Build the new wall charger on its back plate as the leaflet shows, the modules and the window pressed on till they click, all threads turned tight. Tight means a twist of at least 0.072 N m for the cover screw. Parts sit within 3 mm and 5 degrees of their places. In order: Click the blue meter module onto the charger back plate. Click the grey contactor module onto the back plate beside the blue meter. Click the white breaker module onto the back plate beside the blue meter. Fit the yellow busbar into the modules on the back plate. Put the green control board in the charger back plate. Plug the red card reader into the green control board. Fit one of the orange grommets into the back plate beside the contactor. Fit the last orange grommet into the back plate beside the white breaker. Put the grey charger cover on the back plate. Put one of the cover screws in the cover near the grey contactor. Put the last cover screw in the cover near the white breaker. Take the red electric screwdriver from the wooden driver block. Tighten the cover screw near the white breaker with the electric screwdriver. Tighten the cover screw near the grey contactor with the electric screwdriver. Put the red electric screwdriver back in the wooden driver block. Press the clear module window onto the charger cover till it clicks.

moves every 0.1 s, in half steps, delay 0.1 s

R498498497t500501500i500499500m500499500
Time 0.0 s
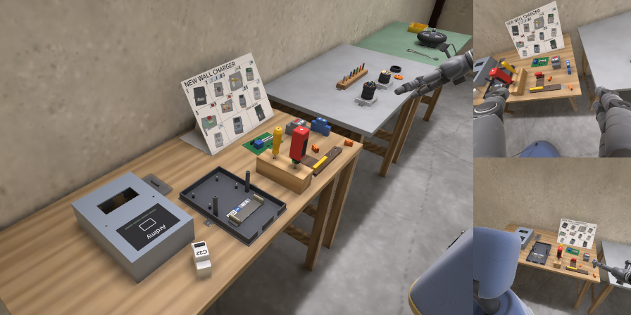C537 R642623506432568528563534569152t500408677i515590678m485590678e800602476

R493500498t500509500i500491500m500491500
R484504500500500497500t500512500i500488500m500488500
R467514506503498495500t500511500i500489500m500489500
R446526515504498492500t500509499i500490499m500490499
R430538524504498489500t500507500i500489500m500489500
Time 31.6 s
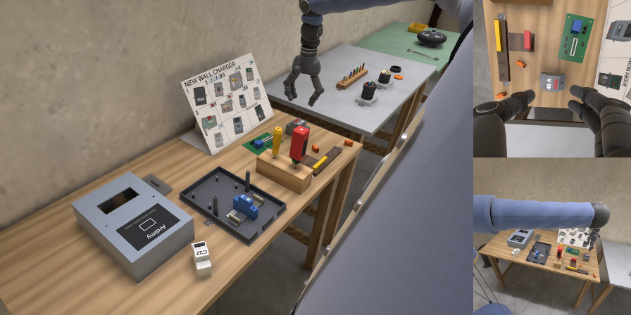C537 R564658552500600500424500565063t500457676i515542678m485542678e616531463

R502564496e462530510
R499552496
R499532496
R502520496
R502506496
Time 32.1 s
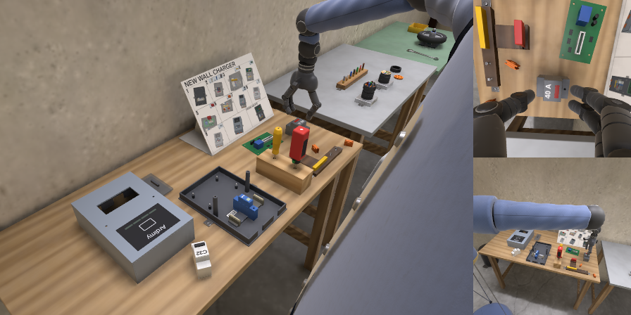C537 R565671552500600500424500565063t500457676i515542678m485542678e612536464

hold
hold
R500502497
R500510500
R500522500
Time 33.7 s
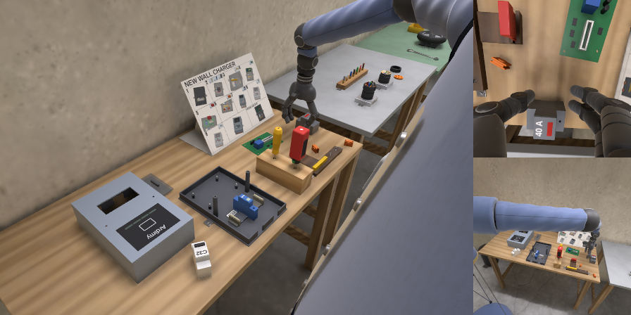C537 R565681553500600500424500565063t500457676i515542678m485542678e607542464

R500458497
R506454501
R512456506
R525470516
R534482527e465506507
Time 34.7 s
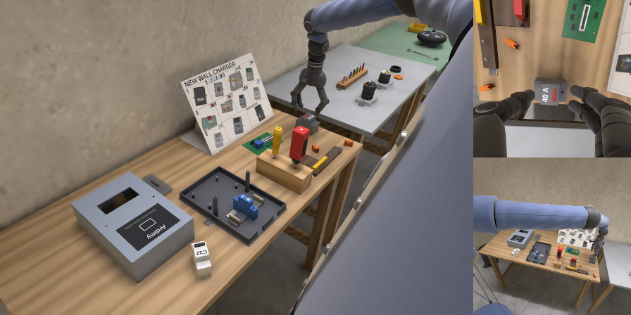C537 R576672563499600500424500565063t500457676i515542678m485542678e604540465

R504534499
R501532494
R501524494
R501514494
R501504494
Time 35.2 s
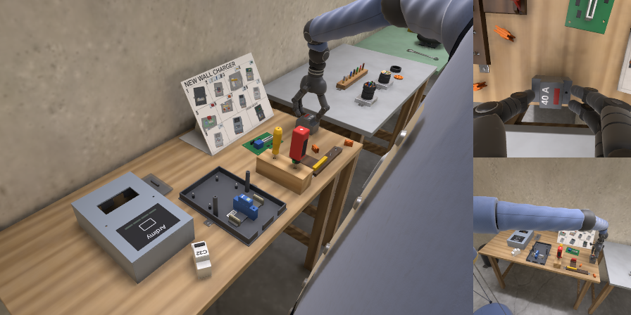C537 R577680564500600500424500565063t500457676i515542678m485542678e601545465

R501500494
hold
hold
hold
Rt500508500i500492500m500492500
Rt500512500i500488500m500488500
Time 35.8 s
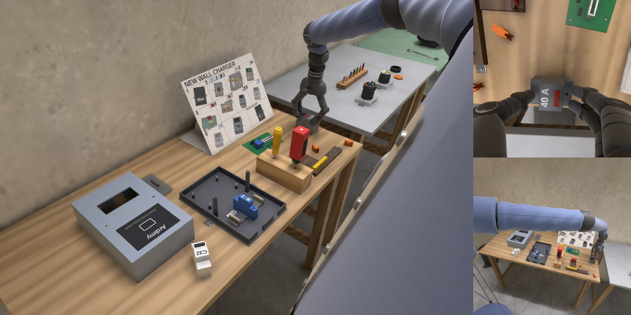C537 R577682564500600500424500565061t500458676i515541678m485541678e600546465

Rt500512500m500488500
Rt500503500i500498500m500498500
Rt500512497i500492498m500492498
Rt500523492i500483495m500483495
Rt500532487i500475492m500475492
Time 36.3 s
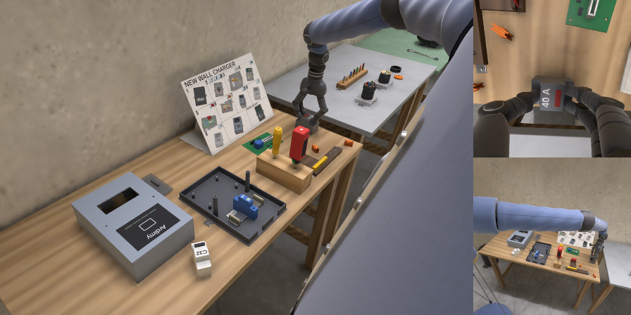C537 R577682564500600500424500565039t500469676i515531677m485531677e600546465

hold
R501492494t500532486i500474491m500474491
R501490494
R501486494i500474492
R499480496t500532487
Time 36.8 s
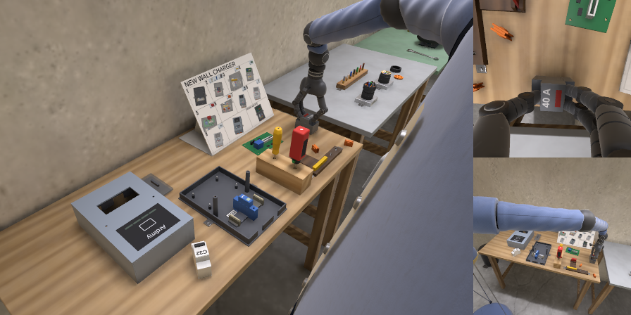C537 R577681564500600500424500565037t500470675i515530677m485530677e601546465

R493466498500494500500
R484448502500484500500
R473426508500472500500
R461410513499462498500e440468511
R453402512499454498500e435462511
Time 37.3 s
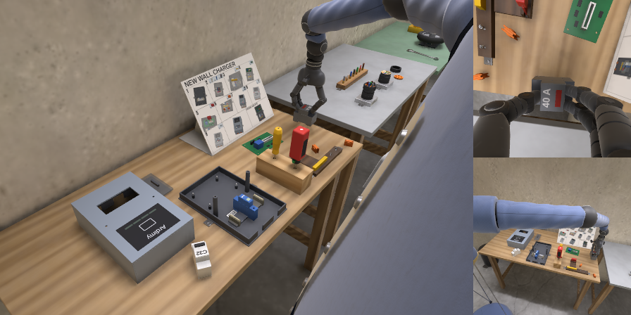C537 R572667567500600500413500550037t500470675i515530677m485530677e599538466

R448402508500448500500e443470509
R447414491500444500500
R440436466499442498500
R434456442499440498500
R428476422500440500500
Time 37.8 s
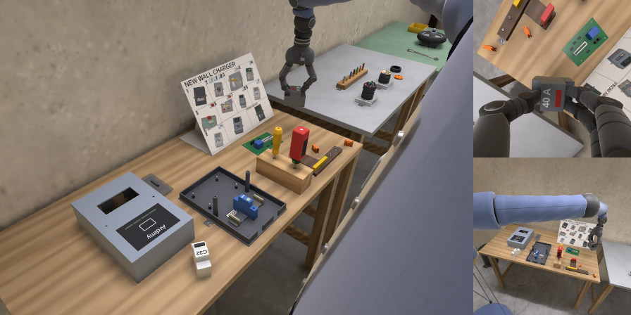C537 R556649563500600500400500501037t500470675i515530677m485530677e600525467

R425488409498440501500
R425494401498440501500
R428496399498440501500e510486497
R431496396498440501500e506498498
R436494393497438500500e512506499
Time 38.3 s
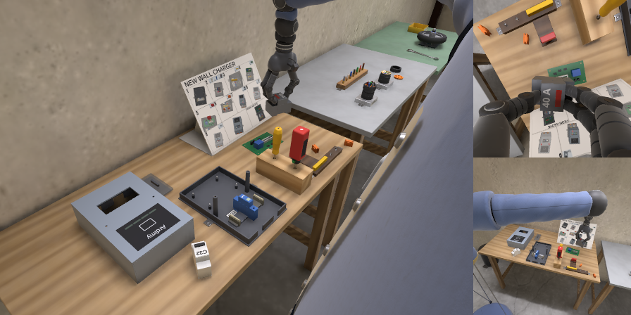C537 R537648539500600501414501448037t500470675i515530677m485530677e608520465

R440494392497438500500e504504499
R443496389498438501500e504496499
R448496388498438501500e497496500
R449494387498438501500e500494500
R454496386497440500500e491496502
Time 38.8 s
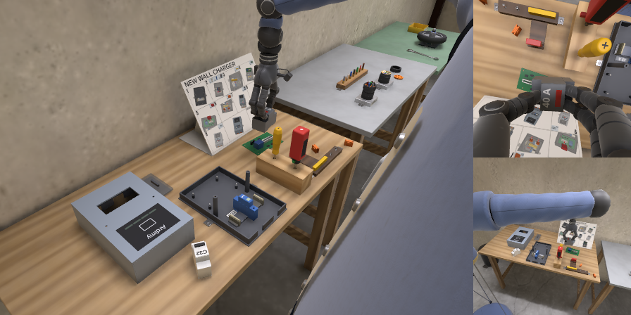C537 R523648510500600501456501410037t500470675i515530677m485530677e612519464

R458494383497440500500e491496502
R461496383497438500500e491494502
R466494382498438501500e491496502
R470494381498440501500e491496502
R475494377497440500500e482496504
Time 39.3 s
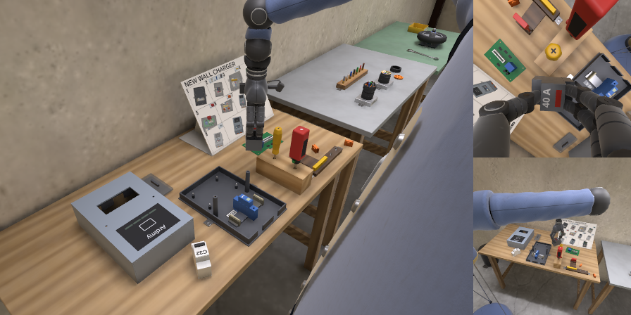C537 R513648480500600501510501401037t500470675i515530677m485530677e610516464

R479496379497442500500e482496504
R483498381497442500500
R492506387497442500500e490518503
R504516398497446500500e497534502
R516532416498452501500t500531487i500473490
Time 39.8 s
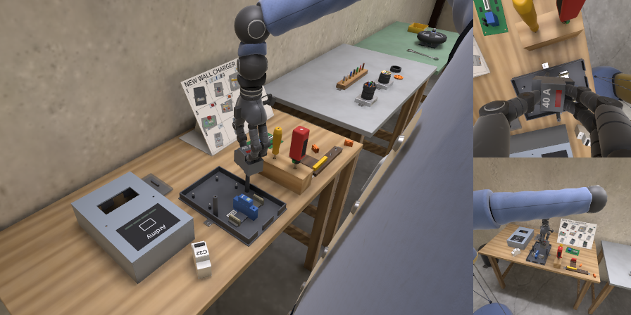C537 R510650451501600501559500420037t500470675i515530677m485530677e606519465

R523542441498460501500
R527548463500470500500
R520538480500480500500
R510524490
R503510495
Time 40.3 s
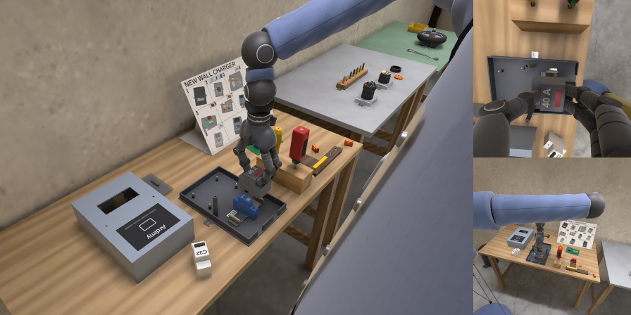C537 R514661442500600501577500436037t500470675i515530677m485530677e606524465

hold
hold
R496494498499500498500
R493496501
R493502501e500516503
R496512498e507528499
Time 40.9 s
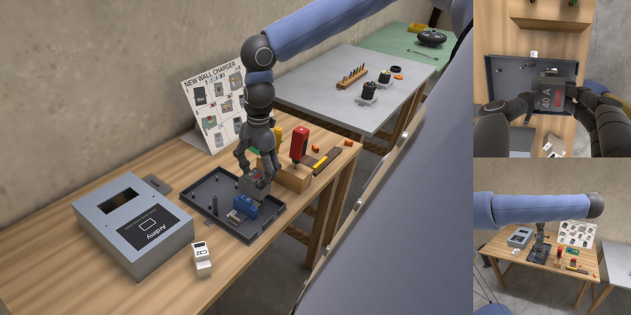C537 R514662442501600500577499436037t500470675i515530677m485530677e605526466

R500524497
R500530497
R499534496
R499536496
R500536497
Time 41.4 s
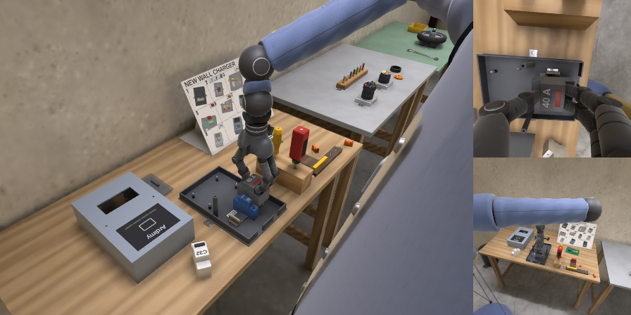C537 R513670442501600500577499436037t500470675i515530677m485530677e603531466

R500534497
R501528494
R499520496
R499516496e493504501
R500516497
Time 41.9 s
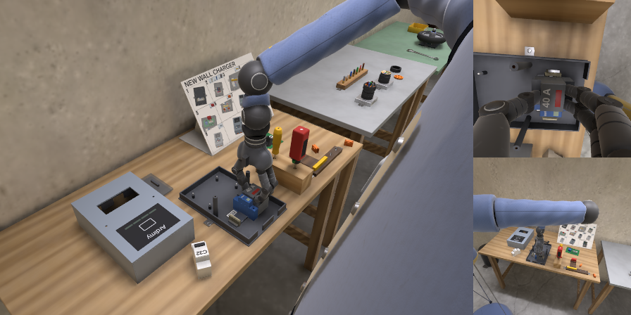C537 R513679442501600500577499436037t500470675i515530677m485530677e600535466

R500516497
R499520496
R500524497t500532487i500474492
R500526497
R501526494
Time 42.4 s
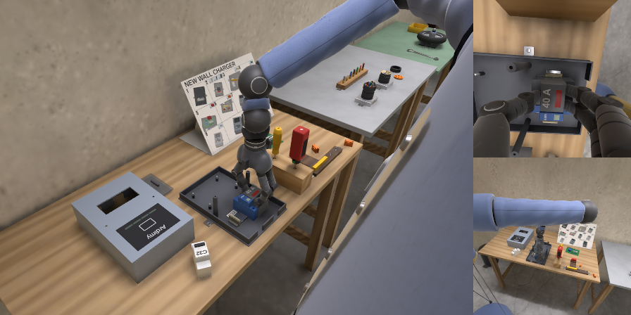C537 R513681442501600500577500436037t500471675i515530677m485530677e599535466

hold
hold
R501520494
R501514494
R501506494
R501498494
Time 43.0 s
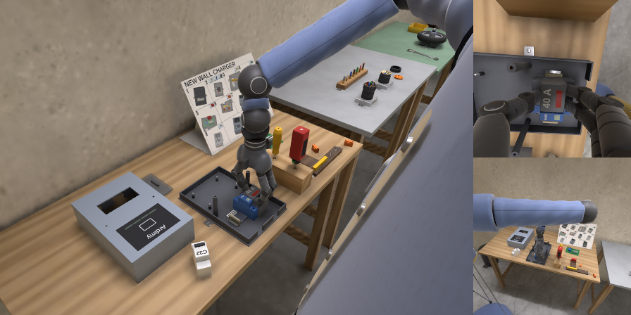C537 R513681442501600500577499436037t500471675i515531677m485531677e599535466

R501492494
R501490494
hold
R498490494
hold
